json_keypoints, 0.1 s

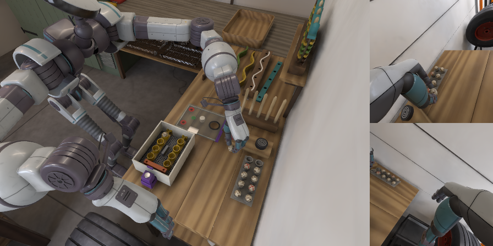R 751 -484 283, -1 0 -100, 100 0 -1, 119, tips 21 -14 152, 30 130 154, 6 130 155. L 878 -71 126, 1 -3 -100, -82 57 -2, 7, tips 21 -39 153, 23 -77 155, 9 -55 81. Base. Camera 930 -586 880, -29 56 -78, 90 44 -2
{"right": {"points": [751.8, -483.9, 403.3, 681.3, -484.4, 283.9, 820.3, -484.1, 282.7], "thumb": [21.3, -13.6, 151.9], "index": [29.9, 129.6, 153.6], "middle": [5.8, 130.3, 154.5]}, "left": {"points": [877.2, -68.0, 246.1, 867.4, -63.6, 125.8, 889.6, -79.2, 126.5], "thumb": [21.2, -38.5, 153.3], "index": [23.5, -77.2, 155.3], "middle": [9.0, -55.0, 80.8]}, "base": [0.0, 0.0, 0.000]}

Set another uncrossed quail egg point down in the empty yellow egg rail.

{"right": {"points": [751.4, -483.8, 403.6, 681.0, -484.4, 284.1, 820.0, -484.2, 283.0], "thumb": [21.2, -13.5, 151.9], "index": [30.0, 129.5, 153.6], "middle": [5.7, 130.2, 154.5]}, "left": {"points": [822.7, -77.2, 256.1, 815.9, -74.6, 135.9, 831.8, -86.7, 136.4], "thumb": [21.6, -45.8, 151.5], "index": [24.6, -69.4, 153.3], "middle": [9.0, -55.1, 80.8]}, "base": [-0.1, -0.1, 0.000]}
